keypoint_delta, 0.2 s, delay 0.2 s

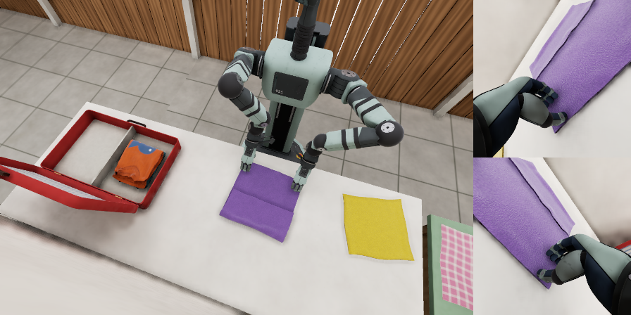R 58 1067 543, -1 100 -4, -37 -4 -93, 29, tips 12 17 105, 18 60 106, 3 59 106, -10 59 102. L 269 1067 449, -2 100 -5, 43 5 90, 30, tips 12 -17 104, 18 -59 105, 3 -59 105, -11 -59 102. Base. Camera 1082, 0 87 48, 100 0 0

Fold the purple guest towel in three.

R498504495491499480506501518t501502500i500490500m500493500r500492500 L498503494495500491504501510t501499500i500509500m500508500r500509500
